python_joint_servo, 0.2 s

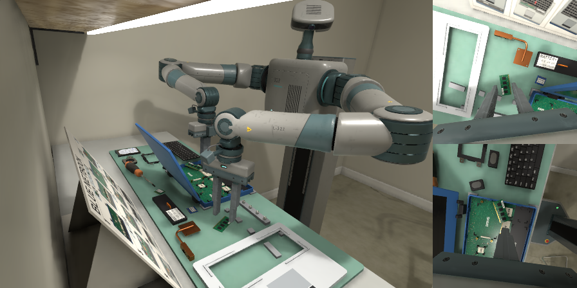R joints 93 25 -102 120 -93 79 3, 479 -58 59, 0 1 -100, -100 -4 0, 0. L joints 85 45 -92 105 85 -86 -95, 594 240 49, 0 0 -100, 42 -91 0, 40. Torso joints 673. Base. Camera 955 700 462, -54 -77 -34, -83 55 6
right.servo_j([1.623, 0.438, -1.777, 2.096, -1.625, 1.381, 0.045])
right.gripper.move(0.000)
left.servo_j([1.482, 0.777, -1.605, 1.835, 1.478, -1.494, -1.650])
left.gripper.move(0.040)
torso.move(0.673)
base.move(0.000, 0.000, 0.000)

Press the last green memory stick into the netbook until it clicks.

right.servo_j([1.623, 0.437, -1.778, 2.095, -1.623, 1.384, 0.045])
